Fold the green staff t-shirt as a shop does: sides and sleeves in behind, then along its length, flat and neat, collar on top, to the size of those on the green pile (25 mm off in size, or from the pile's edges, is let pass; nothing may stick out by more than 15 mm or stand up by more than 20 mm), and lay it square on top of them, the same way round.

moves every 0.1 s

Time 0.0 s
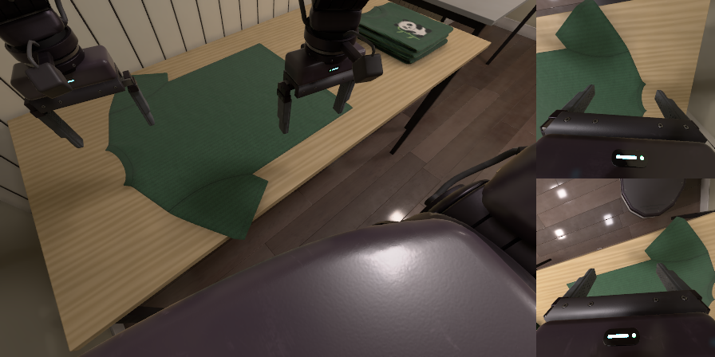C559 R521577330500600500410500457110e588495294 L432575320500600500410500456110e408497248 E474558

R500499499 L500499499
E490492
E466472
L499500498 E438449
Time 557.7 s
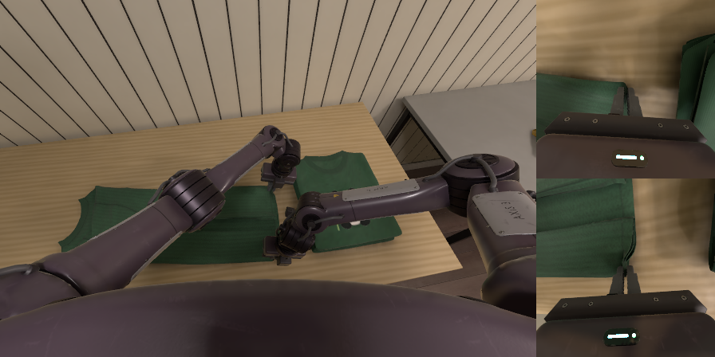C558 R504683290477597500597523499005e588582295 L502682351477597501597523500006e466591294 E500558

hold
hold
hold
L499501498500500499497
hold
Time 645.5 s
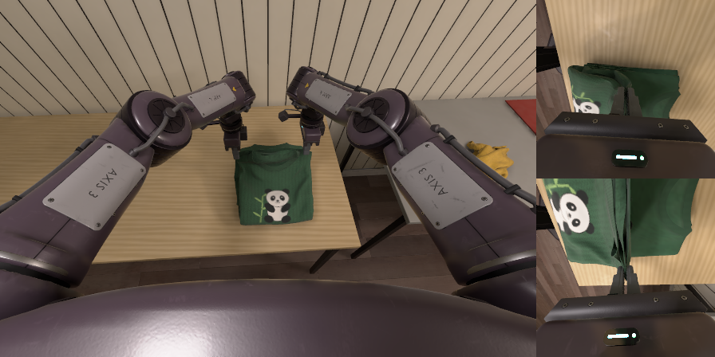C558 R534658374501599490496510599005e545562308 L472661371500599489495511599005e456562308 E500558

R502498494
hold
hold
R501498495
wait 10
R501498494 L499498494
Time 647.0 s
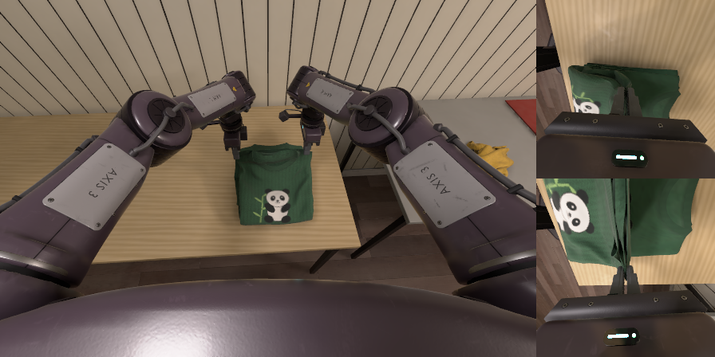C558 R534658374501599490496510599005e546561308 L472661371500599489495511599005e456562308 E500558

R501499493 L499498493 B502500500
R502499492 L498499492 B503500500
R502499491 L498499492500500500500 B504500500
R502498491 L499499491 B504501500
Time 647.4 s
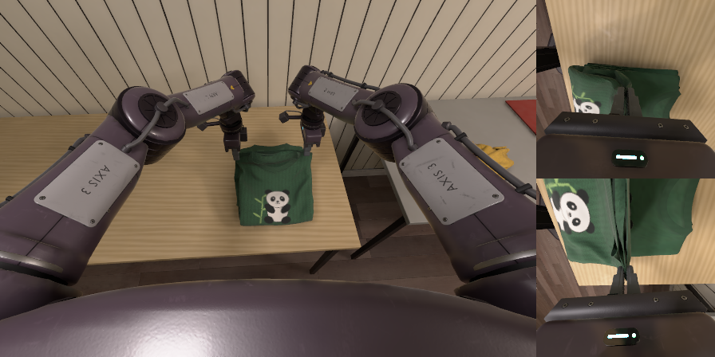C558 R534659373501599490496510599005e548560309 L472661370500599489496511599005e454561308 E500558

R501498490 L499499490 B505501500
R501499488499500500500 L498499489 B507500500
R501499488 L499498488 B508500500
R502499488 L500499488 B508500500
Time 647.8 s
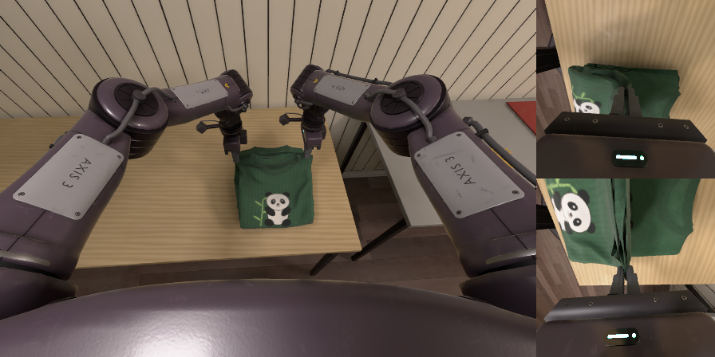C558 R534658370501599489496511599005e553557310 L473660367500599489496511599005e448558309 E500558

R502499487 L500499488 B508501500
R502498486 L500498487 B510501501
R501498486 L499498486 B511501501
R501499486 L499500485 B511500500
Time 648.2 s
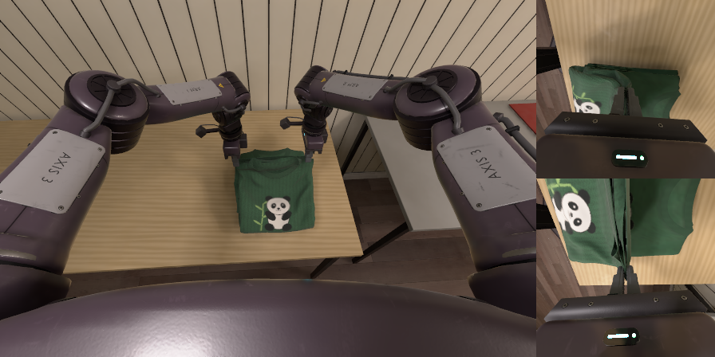C558 R535658365501599489496511599005e560554310 L473660363500599489495511599005e442556310 E500558

R501500485 L500500485 B512500500
R501499484 L501499485 B513501500
R502499484 L500498485 B513501500
R501499484 L500499484 B513501500
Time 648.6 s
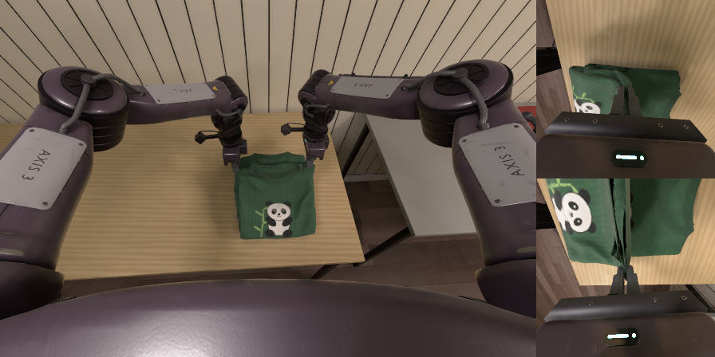C558 R535658359501599489496511599005e567552309 L473660357500599489496511599005e436554309 E500558

R500499483 L500499483 B514500500
R501499483 L500499483 B515500500
R502499483 L500499483 B516501501
R502499483 L501499483 B516501501
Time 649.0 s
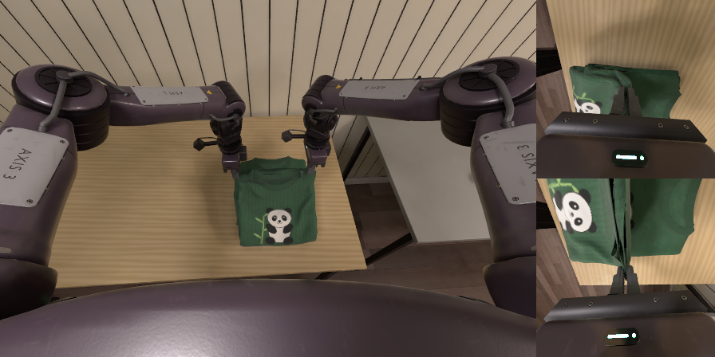C558 R535658353501599489496511599005e573550308 L473660350500599489496511599005e430553309 E500558

R500499483 L500500482 B516501500
R500499482 L500499481 B516501500
R501499481 L500499481 B517501500
R501499481 L501499482 B517501500
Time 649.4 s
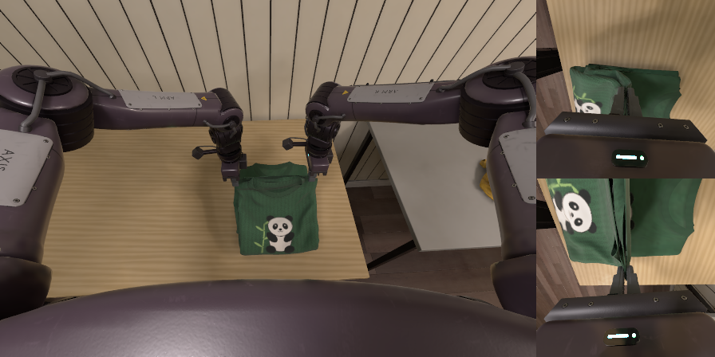C558 R536658345501599489496511599005e579549307 L474660343500599489496511599005e425552308 E500558

R501499482 L501499482 B517501500
R501500482 L501500482 B517501500
R501499482 L500500482 B517501501
R501499481 L500499481 B517501501
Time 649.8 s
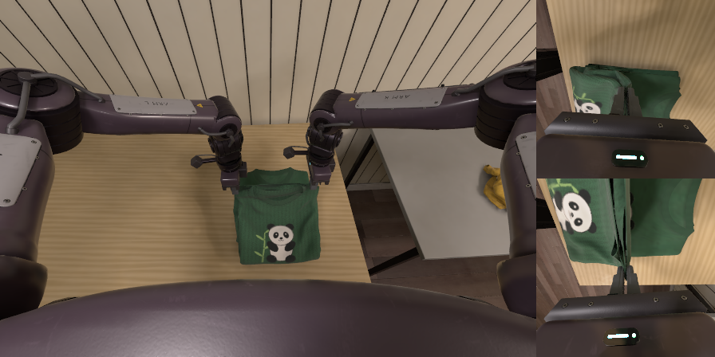C558 R536658338501599489496511599005e584549305 L474660335500599489496511599005e421553307 E500558

R501499481 L500499481 B517500500
R501499481 L501499482 B516500500
R501499482 L501499482 B516501500
R501500482 L501499482 B516501500
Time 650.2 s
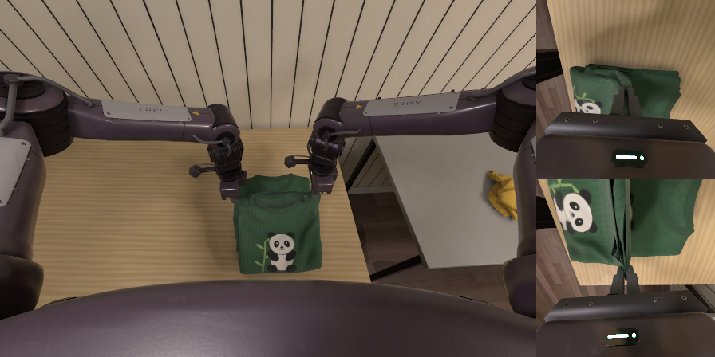C558 R536658330501599489496511599005e588548303 L474660328500599489496511599005e417553305 E500558

R501500483 L500499482 B516501500
R500499484 L500500484 B516501500
R501499484 L500500484 B515501500
R501499484 L501499484 B514501501
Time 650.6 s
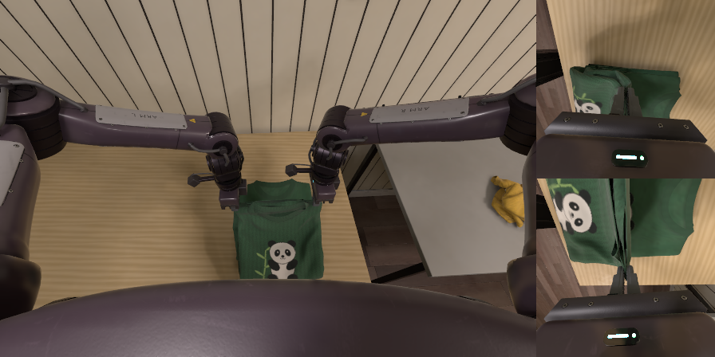C558 R537658324501599489496511599005e591549302 L475660321500599489496511599005e415553304 E500558

R501499484 L501499484 B514501501
R501499484 L500499485 B514500500
R500500486 L500499486e500499500 B513500500
R501500487 L501499487e502498501 B512501500
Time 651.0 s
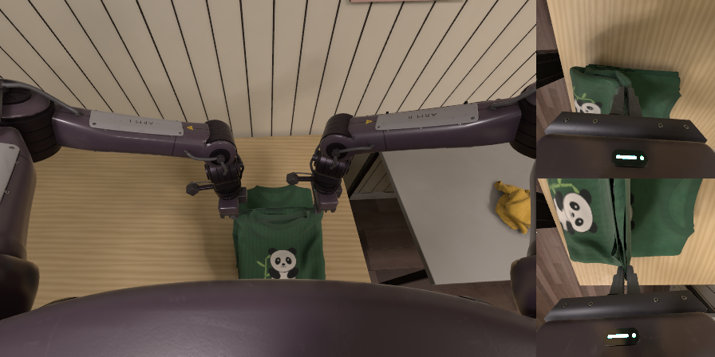C558 R537659318501599489496511599005e594549300 L475661315500599489495511599005e414554304 E500558

R501499487 L501499487 B512501500
R500499487 L500499488 B511501500
R500499489 L499499489 B510500500
R500499489 L500500489 B509500500
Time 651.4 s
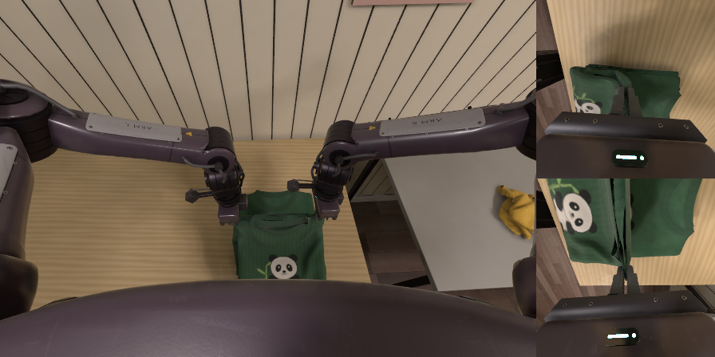C558 R537659313501599489496511599005e595549299 L475661310501599489496511599005e413554303 E500558

R501499490 L500500490 B509500500
R501500491 L500499491 B508501500
R500500492 L500499492 B507501500
R499499493 L500500493 B506500500
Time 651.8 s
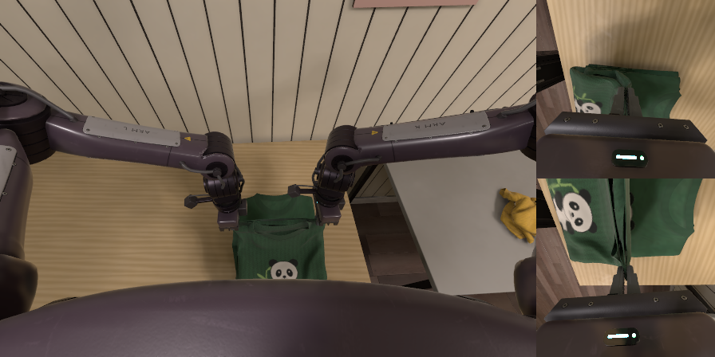C558 R537659309501599489496511599005e596549299 L475661307500599489496511599005e412554303 E500558

R500499494 L499499494 B505500500
R501499495 L500499495 B504500501
R500499495 L500499496
L500500496 B502500500
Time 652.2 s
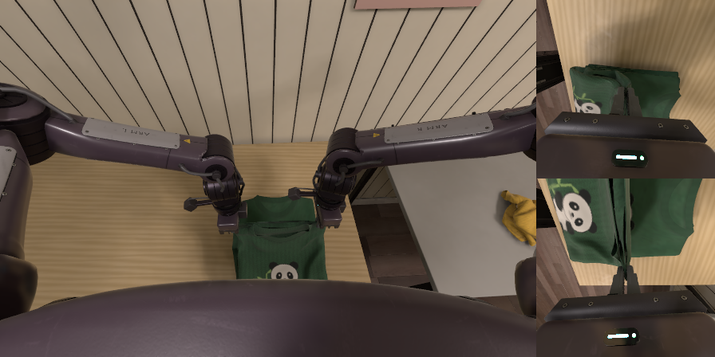C558 R538659307501599489496511599005e597550298 L475661305500599489496511599005e412555303 E500558

hold
hold
R500500499
hold
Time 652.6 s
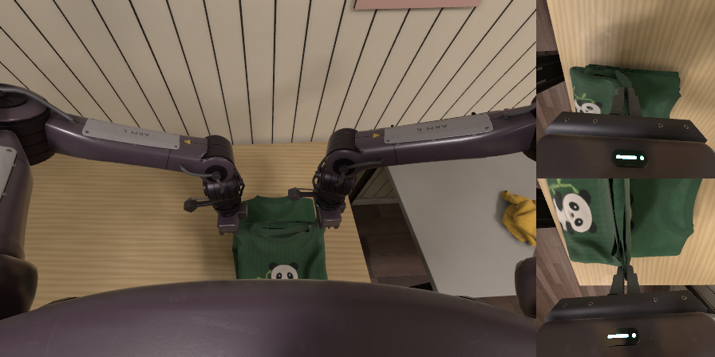C558 R538659307501599489496511599005e597550298 L475661305500599489496511599005e412555303 E500558

hold
hold
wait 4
Re500502500 Le500502500
Re501504500 Le499504500
